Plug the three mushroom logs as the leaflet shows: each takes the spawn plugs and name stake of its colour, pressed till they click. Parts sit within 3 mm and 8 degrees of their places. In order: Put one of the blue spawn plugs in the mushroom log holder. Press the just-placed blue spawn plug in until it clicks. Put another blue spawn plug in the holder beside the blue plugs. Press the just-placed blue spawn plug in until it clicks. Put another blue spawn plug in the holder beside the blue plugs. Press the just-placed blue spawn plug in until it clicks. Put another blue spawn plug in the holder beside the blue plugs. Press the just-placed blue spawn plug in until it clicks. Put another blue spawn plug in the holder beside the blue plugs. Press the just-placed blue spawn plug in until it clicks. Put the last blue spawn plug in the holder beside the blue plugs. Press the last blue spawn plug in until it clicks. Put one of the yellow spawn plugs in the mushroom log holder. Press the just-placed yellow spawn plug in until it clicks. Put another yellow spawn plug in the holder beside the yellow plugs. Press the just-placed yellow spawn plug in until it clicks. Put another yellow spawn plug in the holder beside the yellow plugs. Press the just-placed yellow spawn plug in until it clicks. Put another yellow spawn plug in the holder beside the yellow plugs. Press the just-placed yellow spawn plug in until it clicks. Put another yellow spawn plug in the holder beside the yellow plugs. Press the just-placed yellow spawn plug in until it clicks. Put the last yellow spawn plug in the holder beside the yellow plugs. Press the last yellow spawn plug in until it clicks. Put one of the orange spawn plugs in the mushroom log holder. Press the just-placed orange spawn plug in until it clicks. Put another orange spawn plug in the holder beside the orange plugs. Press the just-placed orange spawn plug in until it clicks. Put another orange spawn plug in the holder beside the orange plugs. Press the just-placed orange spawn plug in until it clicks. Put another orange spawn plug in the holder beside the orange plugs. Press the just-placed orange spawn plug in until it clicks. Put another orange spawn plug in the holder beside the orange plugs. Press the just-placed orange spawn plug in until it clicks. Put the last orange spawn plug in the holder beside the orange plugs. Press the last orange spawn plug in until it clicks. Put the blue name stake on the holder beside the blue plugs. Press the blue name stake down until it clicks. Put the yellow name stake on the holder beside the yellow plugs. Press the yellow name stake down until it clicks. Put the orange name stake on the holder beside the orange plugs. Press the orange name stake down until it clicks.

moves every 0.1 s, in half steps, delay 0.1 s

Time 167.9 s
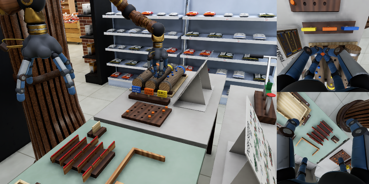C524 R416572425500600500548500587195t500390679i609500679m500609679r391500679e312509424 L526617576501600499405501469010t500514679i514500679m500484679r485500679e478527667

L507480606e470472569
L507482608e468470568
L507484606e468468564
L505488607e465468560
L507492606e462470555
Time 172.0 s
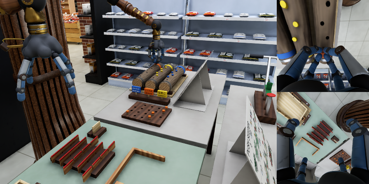C524 R416572425500600500548500587195t500390679i609500679m500609679r391500679e313509424 L531624673500600500405500469011t500514678i515500678m500484678r484500678e447504710

Lt500501502i501500502m500499502r499500502
Lt500499502i499500502m500500503r500500502
L498502500r501500502
L498502498t500495500i495500500m500504500r504500500
L498502498t500494500i494500500m500506500r506500500
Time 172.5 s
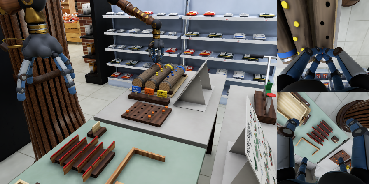C524 R417572425500600500548500587195t500390679i609500679m500609679r391500679e313509424 L532623673500600500405500469005t500512680i512500680m500487680r487500680e447503711

L498504500t500494499m500507499r506500499
L498508500t500496498i496501498m500506498r505500498
L498512500t500492496i490501495m500509495r509500495
L498514500t500490495i487501493m500512493r512500493
L496518501e507504495
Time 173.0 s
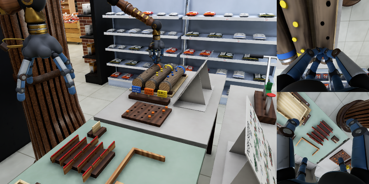C524 R416572425500600500548500587195t500390679i609500679m500609679r391500679e313509424 L532625673500600500405500469002t500510681i511499681m500488681r489500680e447504710

L498522500t500490495i487501493
L498524502t500490494i486501492m500513493r513501493
L498518502t500489494i484501491m500514492r515501492
L498516500t500488493i483501490m501516491r516501491
Lt500487493i482501490m501517491r517501491
Lt500486493i481501489m501518490r518501490
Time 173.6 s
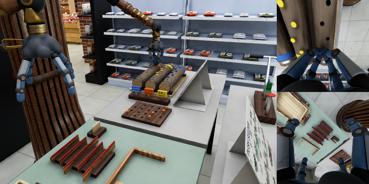C524 R416572425500600500548500588195t500390679i609500679m500609679r391500679e313509424 L531626673500600500405500469001t500509681i510499681m500489681r489499680e448505709

L498514502t500486492i480501488m500519489r519501489
L498502502t500485491i478501487m500520488r520501488
L500486498i479501487m500519488
L500466488t500493495i487501492m501512492r512501492
L498452472t500507498i503501496m501498496r497501496
L495454442t500514499i513501498m501488498r488501498
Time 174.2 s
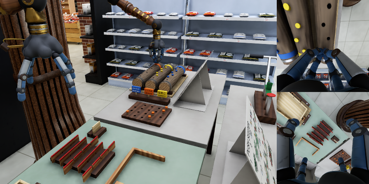C524 R417572425500600500548500587195t500390679i609500679m500609679r391500679e313509424 L532622671500600500405500469001t500510680i510499680m500489680r489500680e448503710

L496466413t500516501i514501499m500487500r487500500e530496487
L500478397t500509500i511500501e543506477
L502488394m500495501e546516468
L499496393e545524463
L498498395e544526459
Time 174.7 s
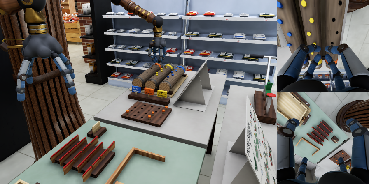C524 R417572425500600500548500587195t500390679i609500679m500609679r391500679e313509424 L532615644500600500405500469028t500524679i524500679m500476679r476500679e458505705

L498500395e545528454
L498500395e547528450
L499502393e548528444
L499502393e547528440
L500502395e547528438
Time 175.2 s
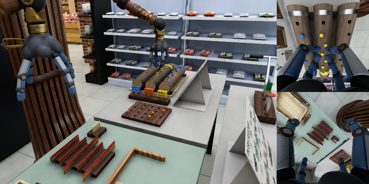C524 R416572425500600500548500587195t500390679i609500679m500609679r391500679e312509424 L533616614500600500405500469028t500524678i524500679m500476679r476500679e470512691

L498504395e544526434
L500506397e544524430
L498506395e543524424
L498506395e540524423
L498510395e538522419
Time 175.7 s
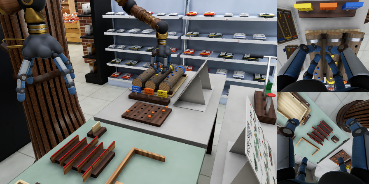C524 R416572425500600500548500587195t500390679i609500679m500609679r391500679e312509424 L533618585500600500405500469028t500524678i524500679m500476679r476500679e482519672

L500512397e537520415
L500512397e533518412
L500514397e530516408
L500518397e526514407
L498520397e523512403
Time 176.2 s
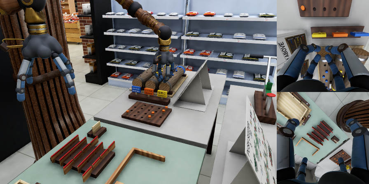C524 R416572425500600500548500588195t500390679i609500679m500609679r391500679e312509424 L534621559499600501405500469028t500524678i524500679m500476679r476500679e490523653

L498520399e519508402
L501524401e514506399
L501528403e510502395
L500532409e506500396
L499534417e499500403
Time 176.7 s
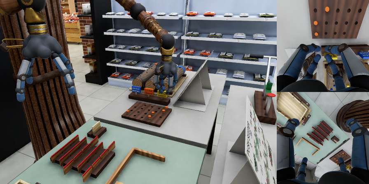C524 R416572425500600500548500587195t500390679i609500679m500609679r391500679e312509424 L534630529499600501405499469028t500524678i524500679m500476679r476500679e496525619

L501536439e493504420
L502536461e490504439
L501530484
L502520498
hold
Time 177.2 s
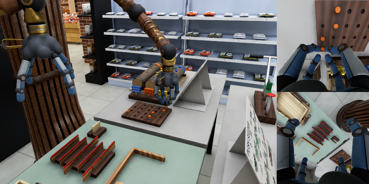C524 R416572425500600500548500588195t500390679i609500679m500609679r391500679e312509424 L535638518500600501405500469028t500524678i524500679m500476679r476500679e494525605

hold
hold
L499500504
hold
hold
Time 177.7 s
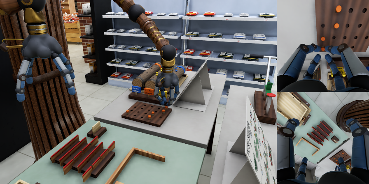C524 R416572425500600500548500587195t500390679i609500679m500609679r391500679e312509424 L535639519500600500405500469028t500524678i524500679m500476679r476500679e494526605

hold
hold
L499498504
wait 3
L501510504t500499500i497500499m500502499r503500499
L499522504t500496498i493500497m500507497r508500496
L499528504t500499500i498500499m500502499r503500499
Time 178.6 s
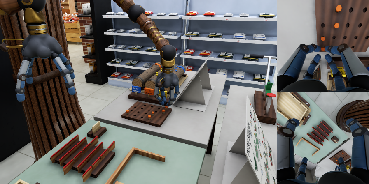C524 R416572425500600500548500587195t500390679i609500679m500609679r391500679e312509424 L535640519500600500405500469028t500524678i524500679m500476679r476500679e493526605

L501526504t500497499i495500498m500505498r505500498
L501520504t500498501i499500502m500501502r501500502
L498512502t500497501
Lt500497501i498500502m500501502r502500502
Lt500496500i496500500m500504500r504500500
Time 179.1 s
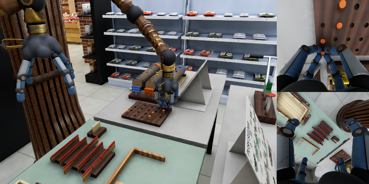C524 R416572425500600500548500587195t500390679i609500679m500609679r391500679e312509424 L535646519500600500405500469019t500520678i519500679m500481678r481500678e491528602

Lt500495500i495500500m500505500r505500500
Lt500495500i494500500m500505500r505500500
L498496502t500499500i498500500m500501500r501500500
L498486502t500497497i494500496m500505496r506500496
L499472504t500494496i490500493m500510494r510500493
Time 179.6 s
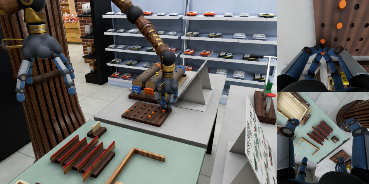C524 R416572425500600500548500587195t500390679i609500679m500609679r391500679e312509424 L535646519500600500405500469012t500516680i516500681m500484680r484500680e491528602

L499460506t500492495i487500492m500512493r513500492e517486518
L498454512
L498450537
L494450564r511500494
L493454584e504496592
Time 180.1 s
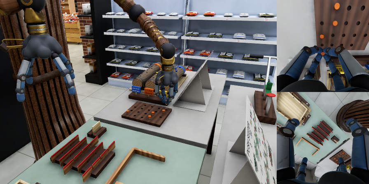C524 R416572425500600500548500588195t500390679i609500679m500609679r391500679e312509424 L534634524501600500405501469010t500515678i515500679m500485678r485500678e494526617

L493458594e499494595
L494462600e493494596
L492466603e487494595
L492468603e484492592
L492470604e481488588
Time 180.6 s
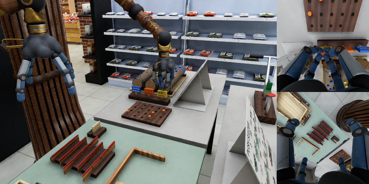C524 R416572425500600500548500587195t500390679i609500679m500609679r391500679e312509424 L532624550501600499405501469010t500515678i515500679m500485678r485500678e491525646

L492474604e477486587
L492478604e475482585
L493480606e472480581
L493482606e468478580
L493484606e466478578
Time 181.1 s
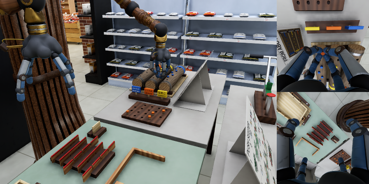C524 R416572425500600500548500587195t500390679i609500679m500609679r391500679e312509424 L530618575501600499405501469010t500515678i515500679m500485678r485500678e484522666

L493486606e463476575
L491490607e461474571
L491490607e460472567
L490492605e457472563
L492494604e457472559
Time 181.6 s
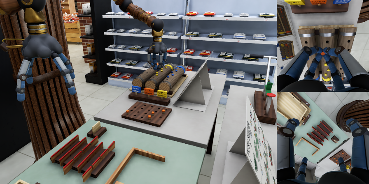C524 R416572425500600500548500587195t500390679i609500679m500609679r391500679e312509424 L527614603501600500405501469010t500515678i515500679m500485678r485500678e472515687

L492496604e456470557
L492496604
L491496607
L490496605
L490500605e456468541
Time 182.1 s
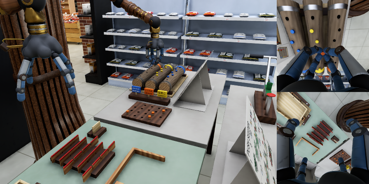C524 R417572425500600500548500588195t500390679i609500679m500609679r391500679e312509424 L525613635500600500405500469010t500515678i515500679m500485678r485500678e455506706

L492506603e459470537
L491512599e477460532
L492518588e492454528
L494524566e496474515
L495530543e492500503
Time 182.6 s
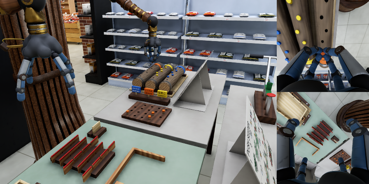C524 R416572425500600500548500587195t500390679i609500679m500609679r391500679e313509424 L523617661500600500405500469010t500515678i515500679m500485678r485500678e448496714

L496526523e495510497
L497520509
hold
L498502498
hold
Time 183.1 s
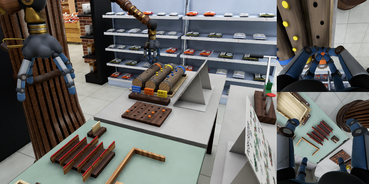C524 R417572425500600500548500587195t500390679i609500679m500609679r391500679e313509424 L522622665500600500405500469010t500515678i515500679m500485678r485500678e447498713

hold
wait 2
L498498498
L497498496
hold
hold
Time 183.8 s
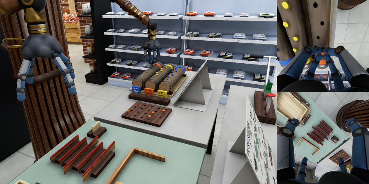C524 R417572425500600500548500587195t500390679i609500679m500609679r391500679e313509424 L522622664500600500405500469010t500515678i515500679m500485678r485500678e447498713

hold
L496506501
L496516501
L498518500
L500516500
L498512500
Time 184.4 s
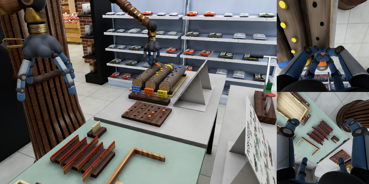C524 R417572425500600500548500587195t500390679i609500679m500609679r391500679e313509424 L522625664500600500405500469010t500515678i515500679m500485678r485500678e447500712

L498510500
L498508500
hold
hold
hold
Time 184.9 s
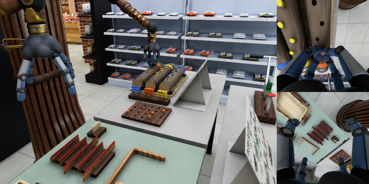C524 R416572425500600500548500587195t500390679i609500679m500609679r391500679e313509424 L522627664500600500405500469010t500515678i515500679m500485678r485500678e448502711

L498498498t500497498i494501496m500505497r506500497
L498496498t500499500i499500500m500501500r501500500
L498492500t500501500i501500500m500499500r499500500
L498486500t500502500i502500500m500498500r498500500
L498480500t500502499i502500499m500498499r498500499
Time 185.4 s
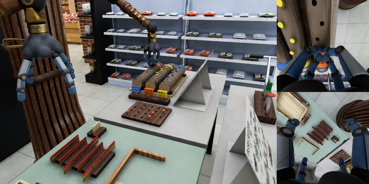C524 R417572425500600500548500588195t500390679i609500679m500609679r391500679e313509424 L522627664500600500405500469013t500516679i516500679m500484679r484500679e447501712

L498478500t500498500i496500499m500503499r503500499
L498482500t500493497i489500495m500510495r510500495
L498488500t500489495i483500491m500516492r516500492
L498494500t500498501i499500501m500501501r501500501
Lt500500503i500500503m500499503r500500503
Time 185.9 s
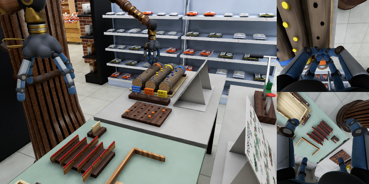C524 R416572425500600500548500587195t500390679i609500679m500609679r391500679e313509424 L522623664500600500405500469004t500512677i511500676m500489676r489500676e447499713

L498500500t500499502m500500503
L496502501t500495500i496500500m500504501r504500501
L496504501t500493499i494500499m500506499r506500499
L498504500t500493499i494500499m500507499r507500499
L498506498t500494497i492500496m500508496r508500496
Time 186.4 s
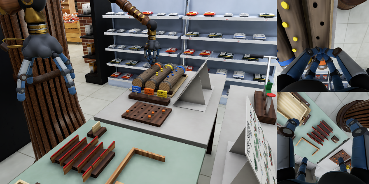C524 R417572425500600500548500587195t500390679i609500679m500609679r391500679e313509424 L522623664500600500405500469004t500512680i512500680m500488680r488500680e447499713

L498510498t500493496i491500495m500509495r509500495e507502495
L498514500t500491495i487500494m500513494r512500494e509504494
L498518500t500486493i481500490m500519490r519500490
L498520500t500483490i477500486m500523486r523500486
L498524500
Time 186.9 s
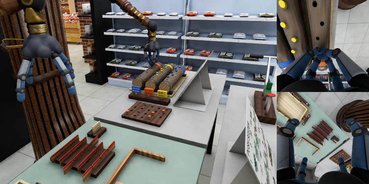C524 R416572425500600500548500588195t500390679i609500679m500609679r391500679e313509424 L522625664500600500405500469001t500510680i510499681m500489681r489500681e448501712

Lt500484491
hold
L498516500
hold
L498514500
L498502500
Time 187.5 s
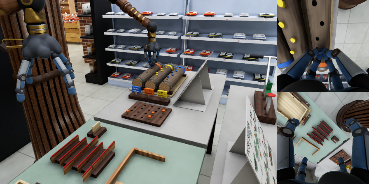C524 R416572425500600500548500588195t500390679i609500679m500609679r391500679e313509424 L522626664500600500405500469001t500510680i510499680m500489680r490500680e448501712

L498486498t500485491
L500466486t500492493i486501490m500514490r514501490
L499450470t500505497i502501496m500498496r498501496
L499454439t500517501i513500498m500488498r487500498e523488494
L500468413t500513500i514500500m500487500r486500500e540502482
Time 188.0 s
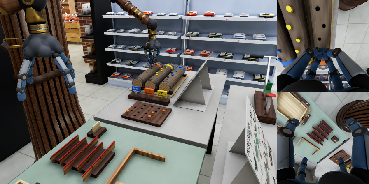C524 R417572426500600500548500587195t500390679i609500679m500609679r391500679e313509424 L523619660500600500405500469005t500513678i511500678m500488678r488500678e449498713

L502480396e548516470
L501488392e549526462
L502494394r498500500e550530456
L502498394e551532451
L502500394e552532445
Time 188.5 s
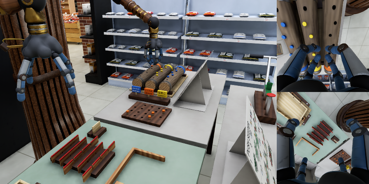C524 R417572425500600500548500588195t500390679i609500679m500609679r391500679e313509424 L524615631500600500405500469029t500524679i524500679m500476679r476500679e462504702

L502502394e551534441
L502502394e551534437
L501502392e550532433
L502502394e547530428
L502504394e545530424
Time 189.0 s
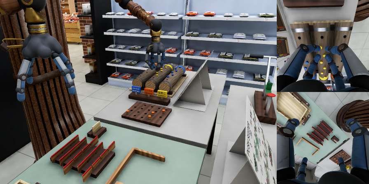C524 R416572425500600500548500587195t500390679i609500679m500609679r391500679e312509424 L525616605500600500405500469029t500524679i524500679m500476679r476500679e474511689

L502506394e544530420
L502506394e544526418
L502508394e539524415
L502508394e535522412
L502510396e532520408
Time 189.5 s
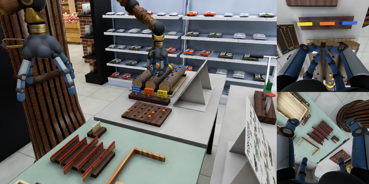C524 R416572425500600500548500587195t500390679i609500679m500609679r391500679e312509424 L527618573499600500405500469029t500524679i524500679m500476679r476500679e488520662

L502512396e530518406
L502516396e525516403
L502518396e523512401
L502520398e518508398
L502520398e514506397
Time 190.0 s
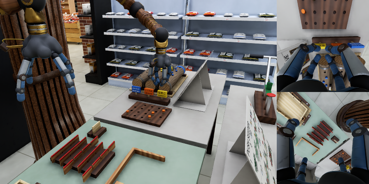C524 R416572425500600500548500588195t500390679i609500679m500609679r391500679e312509424 L528623544499600501405500469029t500524679i524500679m500476679r476500679e495524635

L503524400e509504393
L503528402e503502390
L504530408e497498391
L503534417e492498396
L503538439e487502415
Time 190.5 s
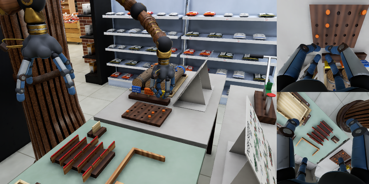C524 R416572425500600500548500587195t500390679i609500679m500609679r391500679e312509424 L529630517499600501405500469029t500524679i524500679m500476679r476500679e496523606

L502538461e484504438
L501530484e486504462
L502518498
L503508504
hold
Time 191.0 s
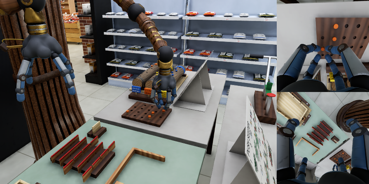C524 R416572425500600500548500588195t500390679i609500679m500609679r391500679e312509424 L529639509500600501405500469029t500524679i524500679m500476679r476500679e493525596

hold
hold
hold
hold
L499498504
L499498506
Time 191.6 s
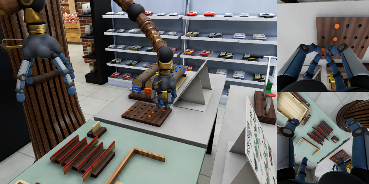C524 R416572425500600500548500587195t500390679i609500679m500609679r391500679e312509424 L530639509500600500405500469029t500524679i524500679m500476679r476500679e493525597

hold
hold
hold
L499510504t500498499i497500499m500503499r502500499
L501522506t500495498i493500497m500507497r506500498
L499528504t500499499i498500499m500502499r501500499
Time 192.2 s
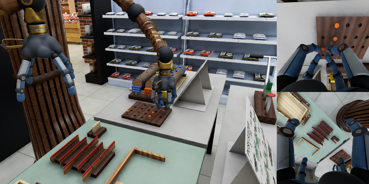C524 R416572425500600500548500587195t500390679i609500679m500609679r391500679e312509424 L530641509500600500405500469027t500523679i523500679m500477679r476500678e492525596

L499526504t500497499i495500498m500505498r504500498
L498520502t500498501i498500501m500502501r501500501
L501510504m500502502r501500502
L499502504t500497501i498500502m500502502r501500502
Lt500496501i497500501m500504501r503500501
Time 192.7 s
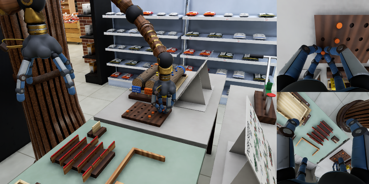C524 R416572425500600500548500587195t500390679i609500679m500609679r391500679e312509424 L530646509500600500405500469018t500519678i519500678m500482679r479500679e490527593

Lt500496500i495500500m500506500r505500500
L500498502t500495500i494500500m500506500r505500500
Lt500499499i499500499m500501499r506500499
L498496502t500498499i498500499m500504498r501500499
L499486504t500495497i493500496m500508495r505500497
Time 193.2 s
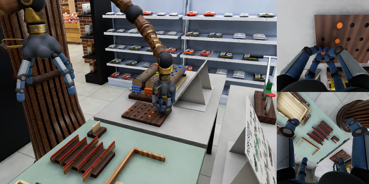C524 R416572425500600500548500587195t500390679i609500679m500609679r391500679e312509424 L530646509500600500405500469012t500516680i516500680m500484680r484500680e490527593

L499470504t500492496i488500494m500513494r509500495
L499458506i489500494m500512494e519486517
L498454514i490500495
L497456543t500492496i489500494m501512493r510500495
L497458569i488500494m501514493r511500494
